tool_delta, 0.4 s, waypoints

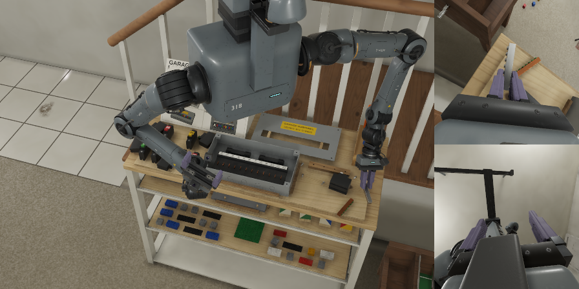R -70 1061 933, 15 -92 -35, 85 31 -43, 94. L 545 1526 1228, -6 89 -45, -99 -11 -8, 17. Base. Camera 1625, -2 72 69, 100 3 0

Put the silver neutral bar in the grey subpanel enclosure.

R500500500 L498552494475470462483 B500500500
